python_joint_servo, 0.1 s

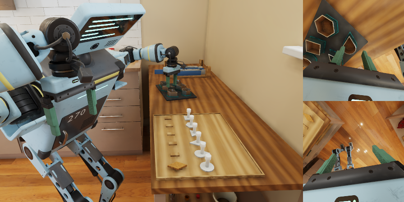R joints 159 57 -87 118 124 -109 68, 378 -261 296, 0 0 -100, 0 -100 0, 110. L joints 122 119 -82 114 -87 96 -24, 248 612 99, 0 0 -100, -33 -94 0, 52. Torso joints 312. Base. Camera 784 -570 549, -46 79 -40, 87 50 -2
right.servo_j([2.779, 0.994, -1.514, 2.057, 2.171, -1.902, 1.178])
right.gripper.move(0.110)
left.servo_j([2.132, 2.071, -1.434, 1.992, -1.518, 1.680, -0.415])
left.gripper.move(0.052)
torso.move(0.312)
base.move(0.000, 0.000, 0.000)

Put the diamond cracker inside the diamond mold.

right.servo_j([2.773, 0.996, -1.517, 2.061, 2.167, -1.897, 1.177])
left.servo_j([2.138, 2.002, -1.371, 2.087, -1.477, 1.736, -0.237])
torso.move(0.314)
